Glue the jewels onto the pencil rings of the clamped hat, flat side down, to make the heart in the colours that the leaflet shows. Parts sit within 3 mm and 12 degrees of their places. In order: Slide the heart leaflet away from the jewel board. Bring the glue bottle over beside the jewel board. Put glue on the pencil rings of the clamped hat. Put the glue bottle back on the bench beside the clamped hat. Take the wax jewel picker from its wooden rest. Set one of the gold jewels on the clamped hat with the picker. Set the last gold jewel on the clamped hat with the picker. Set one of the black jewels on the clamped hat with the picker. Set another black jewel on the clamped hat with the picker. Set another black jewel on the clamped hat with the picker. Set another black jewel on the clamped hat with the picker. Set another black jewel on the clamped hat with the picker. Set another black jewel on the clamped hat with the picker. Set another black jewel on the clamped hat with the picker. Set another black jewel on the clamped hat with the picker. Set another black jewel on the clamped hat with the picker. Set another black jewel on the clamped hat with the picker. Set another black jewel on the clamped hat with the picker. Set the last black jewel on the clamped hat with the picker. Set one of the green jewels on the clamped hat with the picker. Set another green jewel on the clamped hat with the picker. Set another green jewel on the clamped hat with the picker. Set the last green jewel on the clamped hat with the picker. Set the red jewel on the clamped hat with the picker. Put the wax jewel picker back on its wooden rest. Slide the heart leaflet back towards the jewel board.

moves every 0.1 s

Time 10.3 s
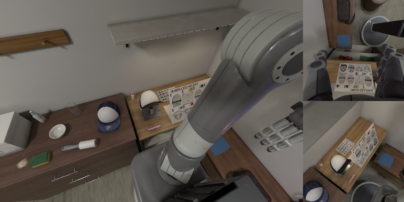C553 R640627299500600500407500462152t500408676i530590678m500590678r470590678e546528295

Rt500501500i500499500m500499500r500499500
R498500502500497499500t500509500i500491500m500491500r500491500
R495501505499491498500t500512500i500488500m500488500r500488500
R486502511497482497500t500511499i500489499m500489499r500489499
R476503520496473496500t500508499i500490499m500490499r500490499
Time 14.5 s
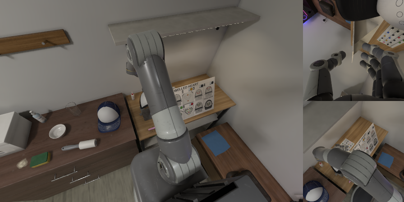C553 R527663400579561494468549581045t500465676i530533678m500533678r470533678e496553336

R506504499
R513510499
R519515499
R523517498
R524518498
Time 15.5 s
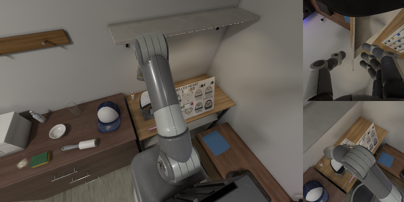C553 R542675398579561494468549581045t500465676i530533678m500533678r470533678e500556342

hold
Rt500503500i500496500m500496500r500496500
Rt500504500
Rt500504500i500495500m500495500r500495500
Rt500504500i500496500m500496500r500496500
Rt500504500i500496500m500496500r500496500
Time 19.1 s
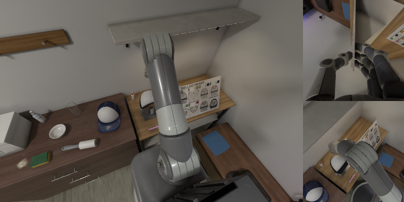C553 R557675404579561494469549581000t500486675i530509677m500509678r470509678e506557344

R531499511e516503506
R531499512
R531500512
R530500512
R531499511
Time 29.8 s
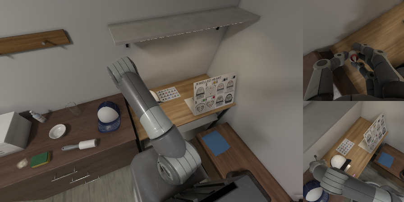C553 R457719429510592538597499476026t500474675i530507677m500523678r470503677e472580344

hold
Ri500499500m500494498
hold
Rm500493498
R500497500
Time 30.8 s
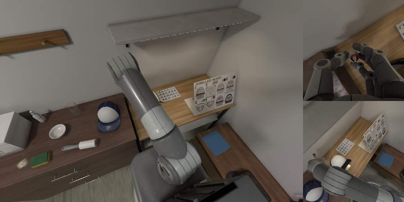C553 R458707430510591540597500477025t500475675i530505677m500524678r470502676e475573341

R512446505506498499500
R519446506508496498500
R530450505510493496500
R538455502511491495500
R547464498511489494500
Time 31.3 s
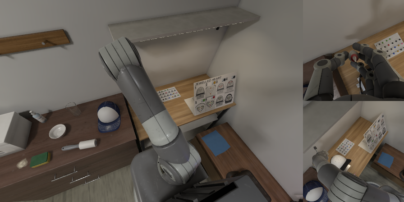C553 R473680432508582556599497489025t500475675i530505677m500524678r470502676e478554327

R553473494510487493500
R558484490506485492500
R559493488503483493500e519487497
R558502488499483494500e534487510
R554508487496483494500e543488517
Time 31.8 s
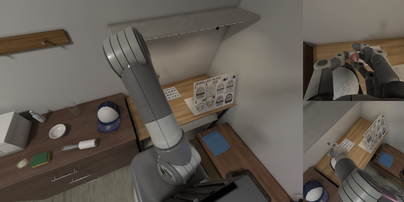C553 R504675426500578563597485519025t500475675i530505677m500524678r470502676e485546321

R547512487494484496500e546491519
R541516488493486498500
R540519488492487498500
R542525487491486498500e535509524
R544533486490486499500e529518531
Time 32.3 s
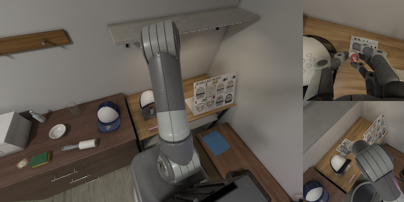C553 R527686419488586550587485547025t500475675i530505677m500524678r470502676e507545332

R543541485490487500500e525527536
R539545487490488501500e522533537
R531545489491490501500
R522542492493492501500
R513533495
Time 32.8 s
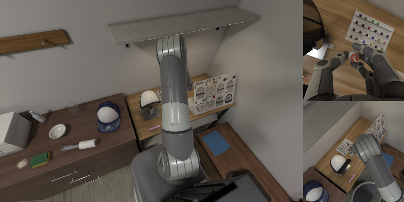C553 R544710412479592532576495565025t500475675i530505677m500524678r470502676e519562351

R507522498499499500500
R502510499
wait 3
R500500500
hold
hold
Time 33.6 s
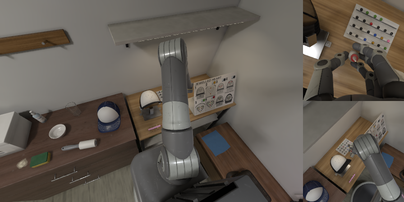C553 R545714412479592532576495565025t500475675i530505677m500524678r470502676e521567354

hold
R499505500499499500500
R499509500
R500510501499500500500
R500508501
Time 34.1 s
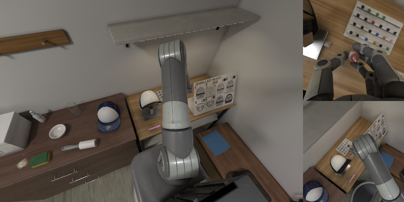C553 R544718412478593530575496566025t500475675i530505677m500524678r470502676e521569356

R500506499
R500503499
R500502500
Rt500503499m500495499
Rt500501500m500498500
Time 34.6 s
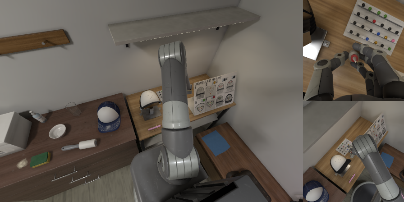C553 R544719412478593530576496565026t500475675i530505677m500524678r470502676e521571357

Rt500499500i500501500m500501500r500501500
Rt500497500i500503500m500502500r500503500
Rt500496500i500504500m500503500r500504500
Rt500495500i500505500m500504500r500505500
Rt500488500i500519501m500511500r500521501
Rt500487501i500519501m500512500r500529502
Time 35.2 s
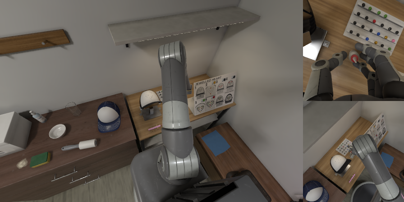C553 R544719412478593530576496565042t500466676i530517677m500532679r470514677e521571357

Rt500491500i500520501m500508499r500526501
Rt500497500i500515500m500501499
Rt500501500r500507500
Ri500505500
hold
hold
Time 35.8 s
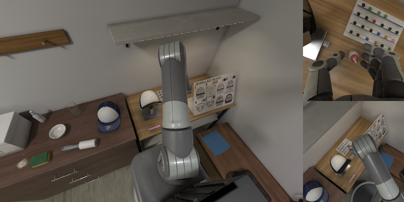C553 R544719412478593530576496565050t500462676i530535678m500536678r470535678e521571357

R501499499503500503500t500502500i500499500r500499500
R502498497506500507500t500505499i500498500m500498500r500497500
R505497495511499512500t500502500i500499500m500499500r500499500
R507496494516499515500t500500501e548506500
R509496492519500517500t500499500r500501500e556514500
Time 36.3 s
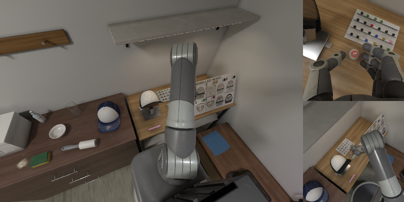C553 R546718411465583544575498566047t500464676i530534678m500535678r470534678e535572357

R509497491520500519500t500499500e563523499
R511500490520500520500
R511502490520499519500
R511504490520499518500
R509505490518500517500
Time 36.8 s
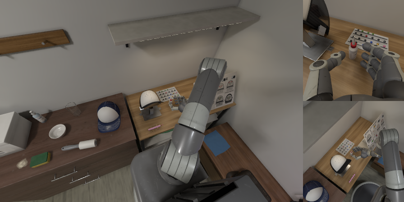C553 R551717407443547567575499566048t500464676i530534678m500535678r470534678e569589354

R507505492514500513500
R505503494509500509500
R502502497505500505500
hold
hold
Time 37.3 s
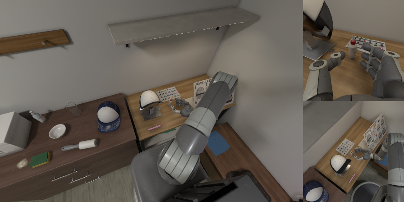C553 R553719404437528573576500565048t500463676i530534678m500535678r470534678e583602349

hold
hold
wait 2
R496501504
R492502509
R488503514
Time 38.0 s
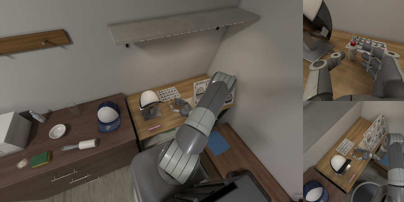C553 R551719407437528573576500565048t500463676i530534678m500535678r470534678e582602350

R486503515e487503510
R488502512e489502508
R492501509
hold
R500500501
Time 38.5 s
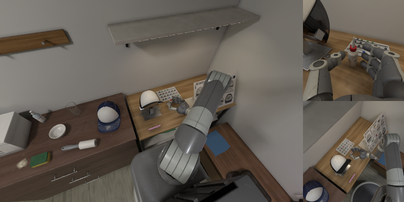C553 R546720412437528573576500565048t500463676i530534678m500535678r470534678e578603353

Rt500504500i500497500m500496500r500496500
Rt500505500i500496500r500495500
R500500500i500496500m500496500
Rt500505500i500496500m500496500r500495500
Rt500505500i500496500m500496500r500495500
Rt500505500i500496500m500496500r500495500
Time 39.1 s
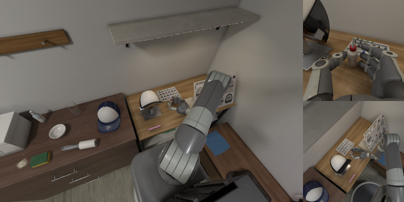C553 R546720412437528573576500565036t500470676i530529678m500529678r470528678e578603353

Rt500505500i500496500m500496500r500495500
Rt500505500i500496500m500496500r500495500
Rt500505500i500496500m500496500r500495500
Rt500499500i500496500m500496500r500501500
Rt500499500i500496500m500501500r500501500
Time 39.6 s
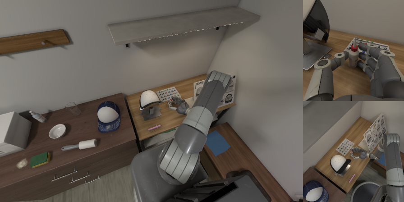C553 R546720412437528573576500565027t500474676i530523678m500525678r470523678e578603353

Ri500496501
Ri500496501
Ri500496500
Ri500494500
Ri500494500
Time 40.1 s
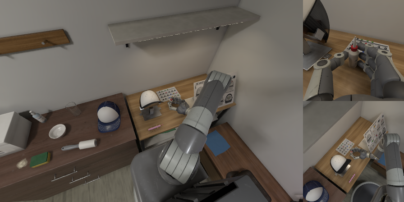C553 R546720412437528573576500565029t500473676i530517678m500526678r470524678e578603353

Ri500495500
Ri500494500
Rt500503499i500499499m500499500r500498500
Rt500507498i500498498m500498499r500497499
Rt500509497i500498498m500497499r500496499
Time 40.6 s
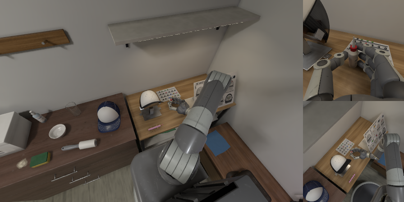C553 R546720412437528573576500565028t500474676i530513678m500525678r470524678e578603353

Rt500507498
Ri500496499
Rr500496499
hold
R500499500
R500493502503497497500
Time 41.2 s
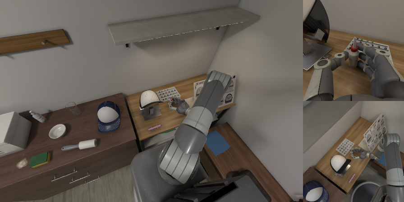C553 R546720412437528573576500565026t500475675i530513678m500525677r470523678e578603353

R499485504508494493500
R496475508515489487500
R493467510522485481500
R492464513527482477500
R491464514528481476500e477478506
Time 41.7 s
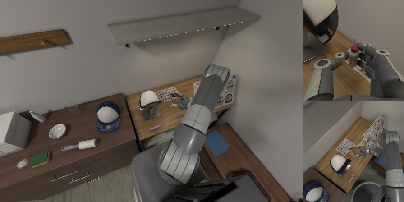C553 R544706416429524566553457573026t500475675i530513678m500525677r470523678e572594354

R490465513529480476500e474479507
R488466513530480476500
R486467511530480477500
R485466509530480478500
R483467507530479478500
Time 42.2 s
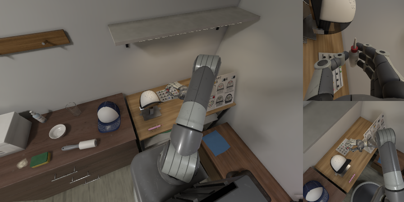C553 R537687422418526551498410543026t500475675i530512678m500525677r470523678e558582356

R479468504529478479500
R477469502529478480500
R475470499529477481500
R473472496528476482500m500497500e465480496
R472474494528475483500
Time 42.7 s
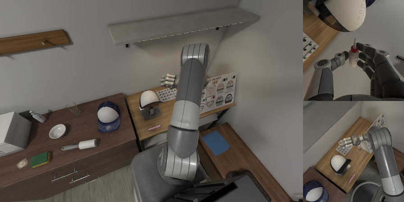C553 R524671422412537531456412480026t500475675i530512678m500525677r470523678e541570355

R470476491527474484500
R470477488526473485500
R469480485524471487500
R469482483523470488500
R469484481522469490500
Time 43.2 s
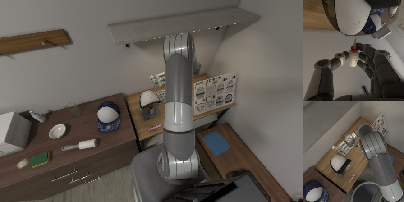C553 R507659414415552505464450421026t500475675i530512678m500524678r470523678e523559349

R469485479521469492500
R468487478519468493500
R468489478517467494500e471493489
R470491479513469496500e474496491
R475494482510474498500i500498500m500496499r500496499e480498493
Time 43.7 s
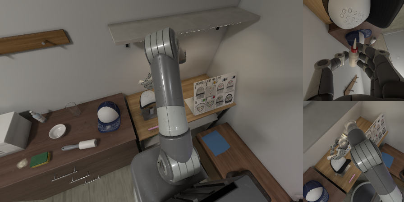C553 R490653402427565477516483403026t500475675i530512678m500524678r470523678e508554342

R483499487507482499500
R491502492503489500500
R496502497501494500500
hold
hold
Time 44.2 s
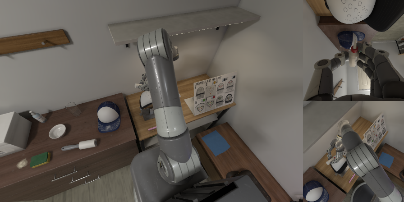C553 R485653398433567468535490407026t500475675i530512678m500524678r470522678e504554341

hold
hold
hold
hold
R501501500499500502500
R503502502497500504500
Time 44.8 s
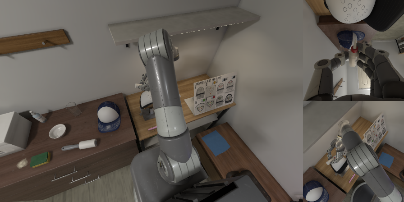C553 R486653398432565467535489407026t500475675i530512678m500524678r470522678e504555342

R507506506494498508500
R511510509492497512500
R515514510490497517500
R518514511488497521500
R519514512488498523500
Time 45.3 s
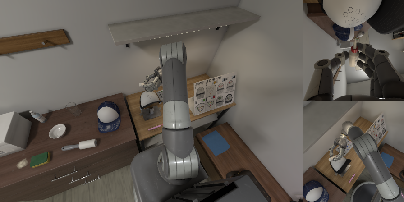C553 R492659403420537453544484412026t500475675i530512678m500524678r470522678e522571357

R518515512489499523500
R515515509491499519500
R513514507493500515500
R508512504496500510500
R503510502498501505500
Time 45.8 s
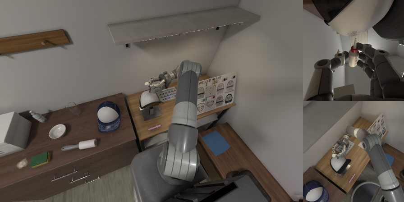C553 R499666406414508449550486415026t500475675i530512678m500524678r470522678e546598365

R500505500499501502500
hold
Rt500505499i500498499m500495498
hold
hold
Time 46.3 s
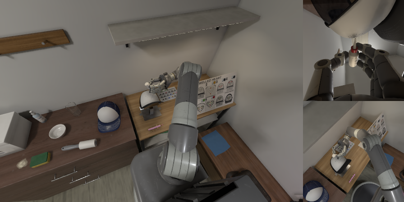C553 R499666406414507449549486414025t500475676i530512678m500524677r470522678e547600366

hold
R500500500
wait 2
R500501500
R499502500
R498504499
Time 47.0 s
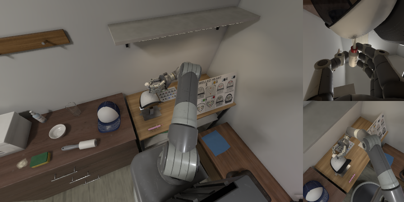C553 R499667407414507449549486414025t500475676i530512678m500524677r470522678e547600366

R497504498
R499500499
R501496501
R498495505
R492496507
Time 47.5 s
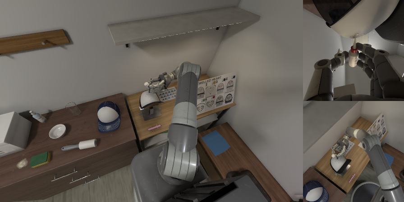C553 R497666408414507449549486414025t500475676i530512678m500524677r470522678e546600366

R491500504
R495504500
R500501499
R502496499
R500494492
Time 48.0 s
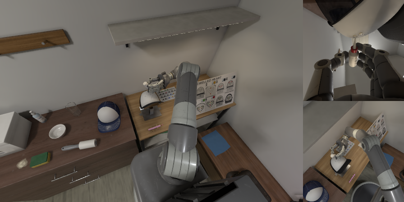C553 R496666407414507449549486414025t500475676i530512678m500524677r470522678e545601366

R498495485
R497499488
R498504495
R500501500
R502497501
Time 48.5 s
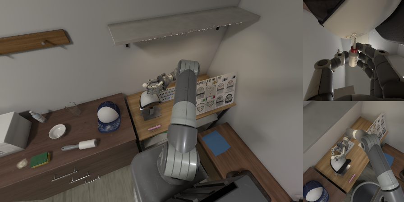C553 R495666404414506449549486414025t500475676i530512678m500524677r470522678e543596365

R509499497
R513504495
R509507497
R501506499
R499501500
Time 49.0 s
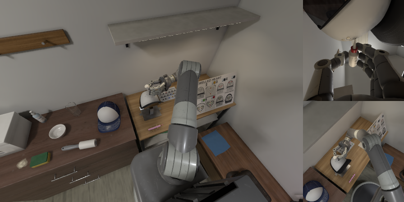C553 R499668402414506449549486414025t500475676i530512678m500524677r470522678e546597365

R501496498
R500495491
R496498486
R495502490
R496504498
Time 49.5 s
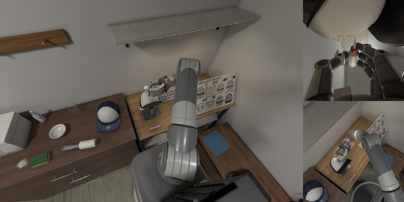C553 R498667398414507450549486414025t500475676i530512678m500524677r470522678e544593365

R500501500
R501496500
R495493501
R488494504
R489499504
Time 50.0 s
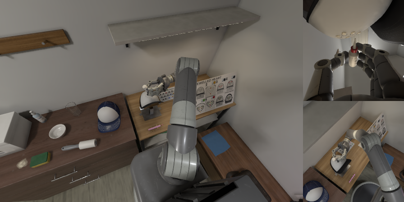C553 R494665400414507449549486414025t500475676i530512678m500524677r470522678e542592365

R495503502
R500501500
R501496498
R497497492
R494501487
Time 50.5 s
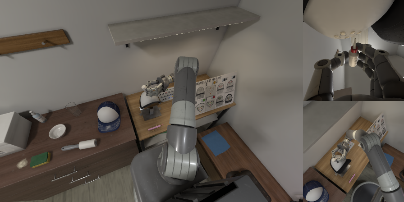C553 R493665397414507449549486414025t500475676i530512678m500524677r470522678e541591365

R494504492
R498505498
R500501500
R502496498
R508498495e500497499
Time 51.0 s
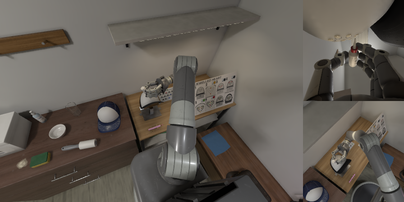C553 R493666396414507449549486414025t500475676i530512678m500524677r470522678e539590364

R513503495
R509507498
R502506500
R499501500
R500496498
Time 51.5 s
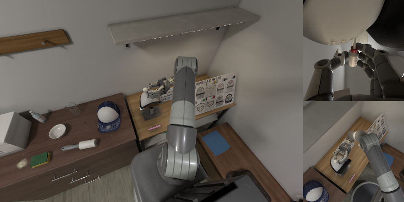C553 R496668395414506449549486414025t500475676i530512678m500524677r470522678e540591364

R498498491
R494503487
R494506492
R497505499
R501501500
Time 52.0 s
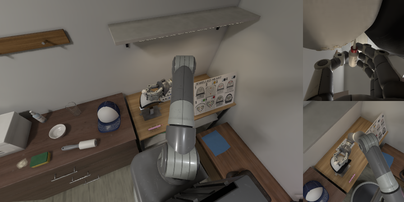C553 R494669391414506450549486414025t500475676i530512678m500524677r470522678e537589364

R500496498
R493494501
R487495505
R489499506
R496503504
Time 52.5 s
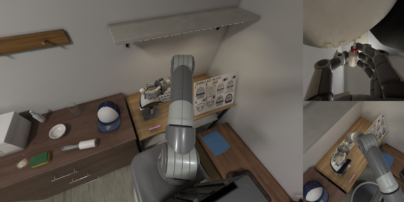C553 R490668393414507449550486414025t500475676i530512678m500524677r470522678e536588364

R501500500500500500500
R500496498
R492495501
R486498505
R490502506
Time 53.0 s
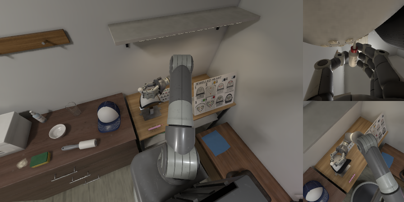C553 R487667394414507449550486414025t500475676i530512678m500524677r470522678e534588364

R498504504
R501500500
R500496499
R502493505
R506494511i500499500m500496499
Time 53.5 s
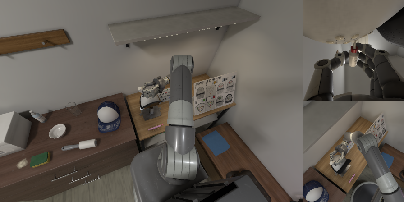C553 R487665396414507449550486414025t500475676i530512678m500524677r470522678e535589365

R507499510
R503503504
R499500500
R499496499
R500496499
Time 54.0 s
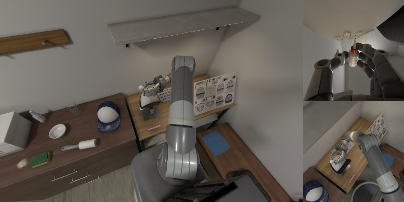C553 R488665398414507449550486414025t500475676i530512678m500524677r470522678e537590365

hold
hold
R502498510
R504497519
R504500515
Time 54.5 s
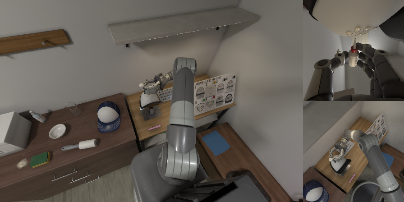C553 R489664402414507449550486414025t500475676i530512678m500524677r470522678e539592365

R501504505
R499500500
R501496500
R506497506
R510500511
